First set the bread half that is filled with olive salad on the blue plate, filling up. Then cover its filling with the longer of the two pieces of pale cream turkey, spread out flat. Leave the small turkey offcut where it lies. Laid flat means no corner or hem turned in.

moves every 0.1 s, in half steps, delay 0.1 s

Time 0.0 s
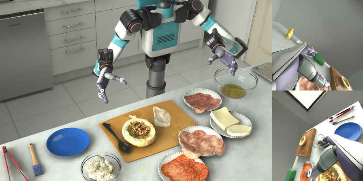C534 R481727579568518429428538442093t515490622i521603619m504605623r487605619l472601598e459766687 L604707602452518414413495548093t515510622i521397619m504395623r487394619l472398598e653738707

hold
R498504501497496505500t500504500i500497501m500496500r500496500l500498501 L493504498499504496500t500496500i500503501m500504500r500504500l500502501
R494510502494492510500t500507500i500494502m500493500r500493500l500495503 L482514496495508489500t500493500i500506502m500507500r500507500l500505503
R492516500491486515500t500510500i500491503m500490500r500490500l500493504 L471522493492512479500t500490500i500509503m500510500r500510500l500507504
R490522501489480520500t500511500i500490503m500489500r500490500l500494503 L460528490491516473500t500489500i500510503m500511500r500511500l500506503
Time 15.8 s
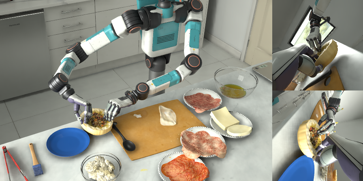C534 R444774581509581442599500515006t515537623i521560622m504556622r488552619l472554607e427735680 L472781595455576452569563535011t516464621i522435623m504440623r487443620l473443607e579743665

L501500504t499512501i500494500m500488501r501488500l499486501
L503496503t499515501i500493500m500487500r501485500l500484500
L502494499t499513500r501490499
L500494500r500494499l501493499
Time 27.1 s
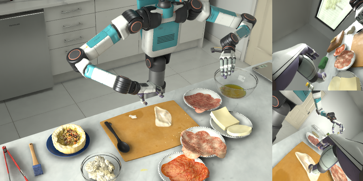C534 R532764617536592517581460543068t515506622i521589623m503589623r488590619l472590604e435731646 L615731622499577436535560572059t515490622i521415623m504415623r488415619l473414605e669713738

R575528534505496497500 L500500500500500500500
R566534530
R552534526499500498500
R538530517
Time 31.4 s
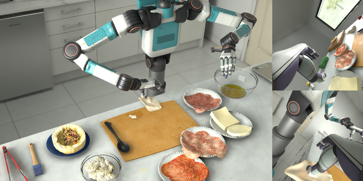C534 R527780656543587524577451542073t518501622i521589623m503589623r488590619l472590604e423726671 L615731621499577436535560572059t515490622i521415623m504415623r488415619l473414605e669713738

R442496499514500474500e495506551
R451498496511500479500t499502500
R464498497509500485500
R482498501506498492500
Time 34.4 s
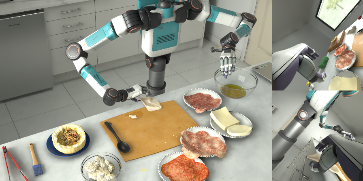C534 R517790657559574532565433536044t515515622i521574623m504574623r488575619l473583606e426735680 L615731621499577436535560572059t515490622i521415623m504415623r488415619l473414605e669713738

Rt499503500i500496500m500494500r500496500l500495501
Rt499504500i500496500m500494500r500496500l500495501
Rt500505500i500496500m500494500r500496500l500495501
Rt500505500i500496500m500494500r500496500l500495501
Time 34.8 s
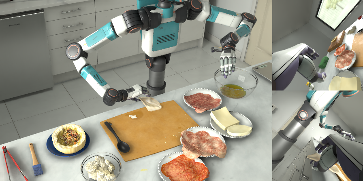C534 R517790657559574532565433536033t515519622i521569623m504567623r488569619l473577607e426735680 L615731621499577436535560572059t515490622i521415623m504415623r488415619l473414605e669713738

Rt500506500i500495500m500494500r500496500l500495500
Rt500506500i500495500m500494500r500496500l500496500
Rt500506500i500495500m500494500r500496500l500496500
Rt500506499i500495499m500494499r500496500l500494500
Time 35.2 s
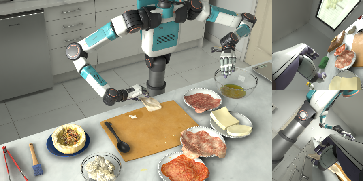C534 R517790657559574532565433536020t515526622i521563623m504559623r488564619l473571608e426735680 L615731621499577436535560572059t515490622i521415623m504415623r488415619l473414605e669713738

Rt500506500i500495499m500494500r500496500l500494500
Rt500505500i500496499m500494500r500496500l500495500
Rt500505500i500498500m500495500r500496500l500495500
Rt500505500i500497500m500494500r500496500l500496500
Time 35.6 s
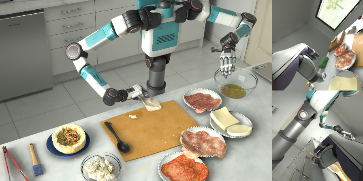C534 R517790657559574532565433536008t515532622i521557622m504552623r488560619l472565608e426735680 L615731621499577436535560572059t515490622i521415623m504415623r488415619l473414605e669713738

Rt500505500r500496500l500496500
Rt500505500i500496499r500496500l500495500
Rt500506500i500496499r500496500
Rt500506500i500496499r500495500l500495499
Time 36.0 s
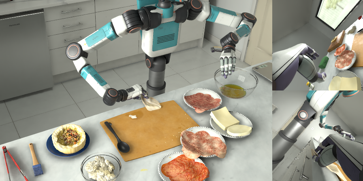C534 R517790657559574532565433536000t515537623i521554621m504549624r488555619l472559608e426735681 L615731622499577436535560572059t515490622i521415623m504415623r488415619l473414605e669713738

Rt500507499i500496498r500495500l500495499
Rt500508499i500495499r500495500
Rt501507498i500498500m500496498
Rt502513495i499496499m500494497l500496499
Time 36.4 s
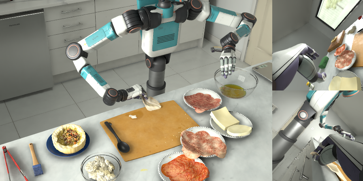C534 R517790657559574532565433536000t514538624i522552620m504550625r487550620l472554607e426735681 L615731622499577436535560572059t515490622i521415623m504415623r488415619l473414605e669713738

Rt503520491i499491497m500492496
Rt503523489i499489496m501492495
hold
R501492498
R503472497
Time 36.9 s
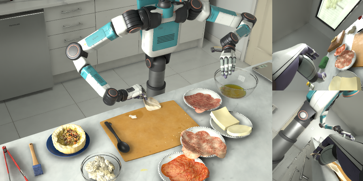C534 R517789657559574532565433536000t514540623i522551620m505550624r487549620l472550606e426734680 L615731621499577436535560572059t515490622i521415623m504415623r488415619l473414605e669713738

R503456495
R504450493e487474489
R510444483501500502500e488472478
R517432471499500504500e490474470
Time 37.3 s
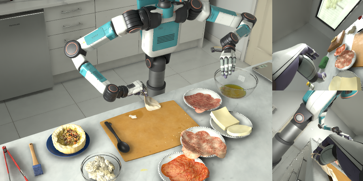C534 R518780655558575532566434536000t514540623i522551620m505550624r488548619l472550606e423729678 L615731622499577436535560572059t515490622i521415623m504415623r488415619l473414605e669713738

R523424463497500505500e494474460
R524420459497500505500e496472453
R526418456497500505500e498470447
R526420456497500505500e502470444
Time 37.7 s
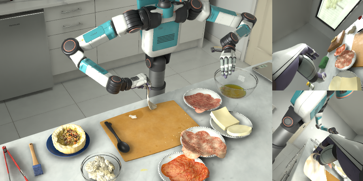C534 R523763646555578531568437537000t514540623i522551620m505551624r488548619l472550606e422722667 L615731621499577436535560572059t515490622i521415623m504415623r488415619l473414605e669713738

R526420456497500505500e504466443
R526420456495500505500m500491496e507462440
R523430461e509462446
R517446471499502502500
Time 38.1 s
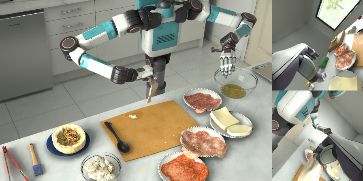C534 R529746636551581528571441539000t514540623i522551620m504550624r488548619l472550606e423714654 L615731621499577436535560572059t515490622i521415623m504415623r488415619l473414605e669713738

R512464482499502502500
hold
R500498500
hold
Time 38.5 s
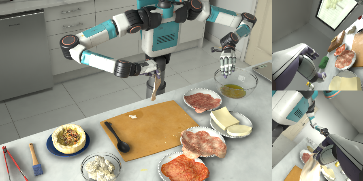C534 R531740633550582527572443539000t514540623i522551620m504550624r488548619l472550606e424711651 L615731621499577436535560572059t515490622i521415623m504415623r488415619l473414605e669713738

hold
hold
hold
hold
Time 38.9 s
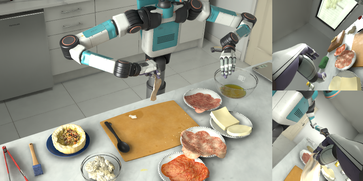C534 R531740633550582527572443539000t514540623i522551620m504550624r488548619l472550606e424711651 L615731621499577436535560572059t515490622i521415623m504415623r488415619l473414605e669713738

hold
hold
hold
hold
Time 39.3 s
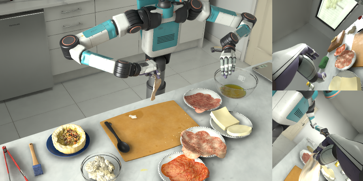C534 R531740633551582527572443539000t514540623i522551620m504550624r488548619l472550606e424711651 L615731621499577436535560572059t515490622i521415623m504415623r488415619l473414605e669713738

hold
hold
hold
hold
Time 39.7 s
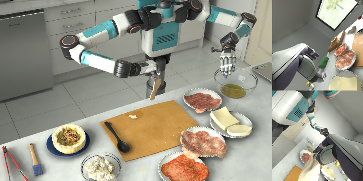C534 R531740633551582527572443539000t514540623i522551620m504550624r488548619l472550606e424711651 L615731621499577436535560572059t515490622i521415623m504415623r488415619l473414605e669713738

hold
hold
hold
hold
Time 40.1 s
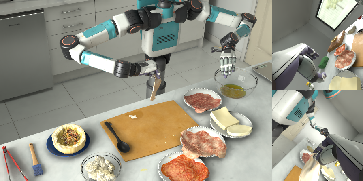C534 R531740633551582527572443539000t514540623i522551620m504550624r488548619l472550606e424711651 L615731621499577436535560572059t515490622i521415623m504415623r488415619l473414605e669713738

hold
hold
hold
R482498486500508500500
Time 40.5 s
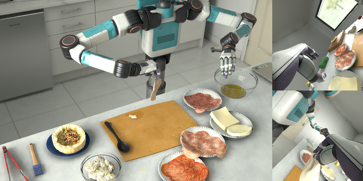C534 R531740633551582527572443539000t514540623i522551620m504550624r488548619l472550606e424711651 L615731621499577436535560572059t515490622i521415623m504415623r488415619l473414605e669713738

R461500469500516500500
R438500454500526500500e489542567
R424500446500532500500e489538575
R418502439501536502500e492530570
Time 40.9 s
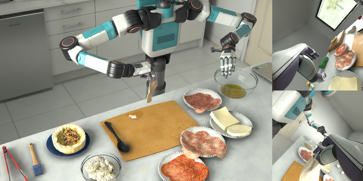C534 R521740625554582519577442528000t514540623i522551620m504550624r488548619l472550606e422720665 L615731621499577436535560572059t515490622i521415623m504415623r488415619l473414605e669713738

R417500437501538502500e495520559
R417500435501538502500
R417500437501536502500
R417500435501536502500
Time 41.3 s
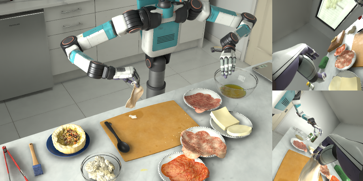C534 R502740610557582504582443504000t514540623i522551620m504550624r488548619l472550606e422725677 L615731621499577436535560572059t515490622i521415623m504415623r488415619l473414605e669713738

R417500435501538502500e508524523
R417500437498538501500
R419500436500538500500
R419500436501538502500
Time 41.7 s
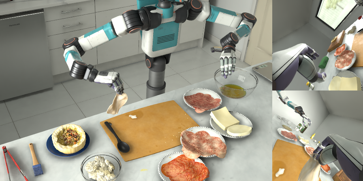C534 R483740596555582488580443481000t514540623i522551620m504549624r488548619l472550606e423729680 L615731621499577436535560572059t515490622i521415623m504415623r488415619l473414605e669713738

R419500436501536502500e498494499
R419500436501536502500e495488497
R419500436499538502500e496490493
R421498434499538502500e497492490
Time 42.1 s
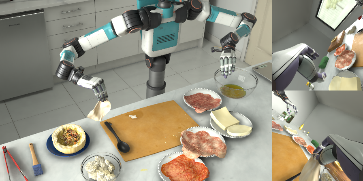C534 R465740581549583474572444459000t514541623i522551620m504549624r488548619l472550606e422727680 L615731621499577436535560572059t515490622i521415623m504415623r488415619l473414605e669713738

R421498434501538502500e496490486
R421500436500538500500e496488485
R421500436498538501500e497488480
R421498434499538502500e498486476
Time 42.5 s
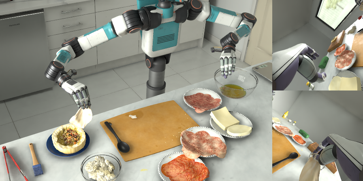C534 R446741566539583461557445440000t515541623i522551620m504549624r488548619l472550606e422725676 L615731621499577436535560572059t515490622i521415623m504415623r488415619l473414605e669713738

R421500434501538502500e497482472
R421500434501538502500e496476470
R426502437501536502500
R444518451499530502500
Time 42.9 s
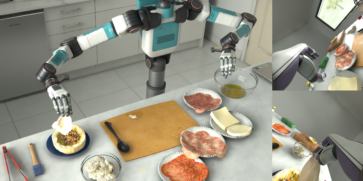C534 R428741552526584452539445426000t515541623i522551620m504549624r488548619l472550606e421721668 L615731621499577436535560572059t515490622i521415623m504415623r488415619l473414605e669713738

R467538469499520502500
R489548488501510502500
R507552504
R519548518502500501500
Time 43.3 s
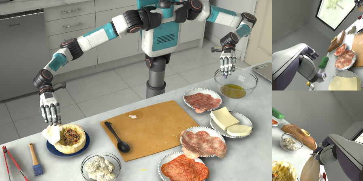C534 R421749546519584449530446421000t515541623i522551620m504549624r488548619l472550606e423724667 L615731621499577436535560572059t515490622i521415623m504415623r488415619l473414605e669713738

R527538524502500501500e499512527
R529534525502500501500e495506530
R530536527502500501500
R530536527504500501500
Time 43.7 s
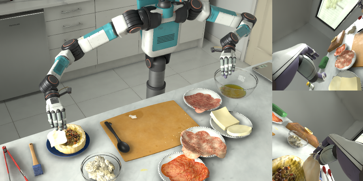C534 R427758551518585451530447420000t515541623i522551620m504549624r488548619l472550606e423727673 L615731621499577436535560572059t515490622i521415623m504415623r488415619l473414605e669713738

R528534528504500501500
R526530528504500501500
R526526526504500501500
R523524525505498503500
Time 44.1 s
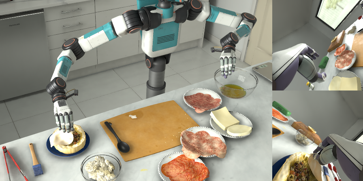C534 R433766557517587453530450419000t515541623i522551620m504549624r488548619l472550606e422728679 L615731621499577436535560572059t515490622i521415623m504415623r488415619l473414605e669713738

R522522527507498502500e492484517
R520520528507500502500
R520518528507500502500e494490518
R521518525506500500500e501506520
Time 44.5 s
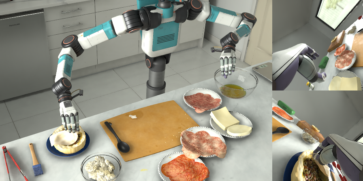C534 R438771563516589458532455417000t515541623i522551620m504549624r488548619l472550606e421725683 L615731621499577436535560572059t515490622i521415623m504415623r488415619l473414605e669713738

R518516522504500501500e505510517
R510508514502500501500e503506512
Re501502504
hold
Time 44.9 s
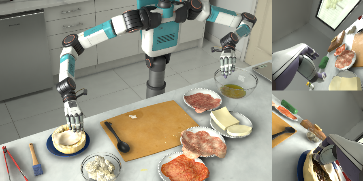C534 R441774567515590460532457415000t515541623i522551620m504549624r488548619l472550606e422726685 L615731621499577436535560572059t515490622i521415623m504415623r488415619l473414605e669713738

hold
hold
hold
hold
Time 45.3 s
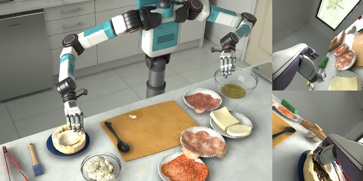C534 R441774567515590460532457415000t515541623i522551620m504549624r488548619l472550606e422726685 L615731621499577436535560572059t515490622i521415623m504415623r488415619l473414605e669713738

hold
hold
hold
hold
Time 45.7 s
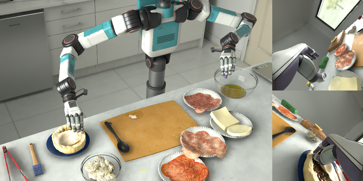C534 R441774567515590460532457415000t515541623i522551620m504549624r488548619l472550606e422726685 L615731621499577436535560572059t515490622i521415623m504415623r488415619l473414605e669713738

hold
hold
hold
hold
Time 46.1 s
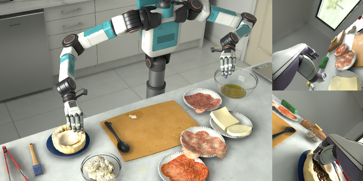C534 R441774567515590460532457415000t515541623i522551620m504549624r488548619l472550606e422726685 L615731621499577436535560572059t515490622i521415623m504415623r488415619l473414605e669713738

hold
hold
hold
hold
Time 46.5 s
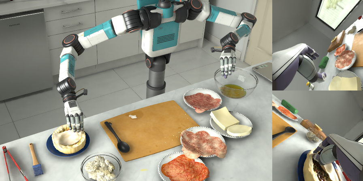C534 R441774567515590460532457415000t515541623i522551620m504549624r488548619l472550606e422726685 L615731621499577436535560572059t515490622i521415623m504415623r488415619l473414605e669713738

hold
hold
hold
hold
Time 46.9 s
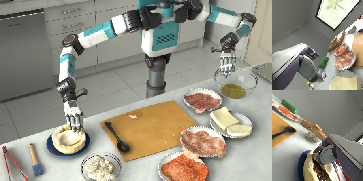C534 R441774567515590460532457415000t515541623i522551620m504549624r488548619l472550606e422726685 L615731621499577436535560572059t515490622i521415623m504415623r488415619l473414605e669713738

hold
hold
hold
hold
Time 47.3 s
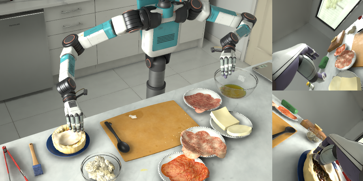C534 R441774567515590460532457415000t515541623i522551620m504549624r488548619l472550606e422726685 L615731621499577436535560572059t515490622i521415623m504415623r488415619l473414605e669713738

hold
hold
hold
hold
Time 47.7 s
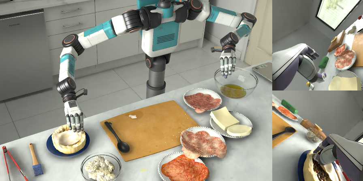C534 R441774567515590460532457415000t515541623i522551620m504549624r488548619l472550606e422726685 L615731621499577436535560572059t515490622i521415623m504415623r488415619l473414605e669713738

hold
hold
hold
hold
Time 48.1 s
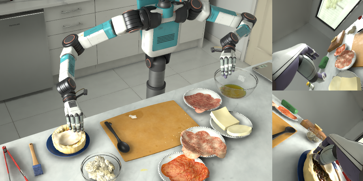C534 R441774567515590460532457415000t515541623i522551620m504549624r488548619l472550606e422726685 L615731621499577436535560572059t515490622i521415623m504415623r488415619l473414605e669713738

hold
hold
hold
hold
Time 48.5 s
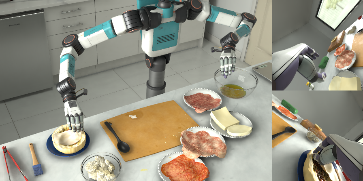C534 R441774567515590460532457415000t515541623i522551620m504549624r488548619l472550606e422726685 L615731621499577436535560572059t515490622i521415623m504415623r488415619l473414605e669713738

hold
hold
hold
hold
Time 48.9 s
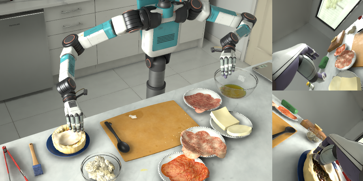C534 R441774567515590460532457415000t515541623i522551620m504549624r488548619l472550606e422726685 L615731621499577436535560572059t515490622i521415623m504415623r488415619l473414605e669713738

hold
R503500505e502506506
R504500509e505512511
R503498510e507514513
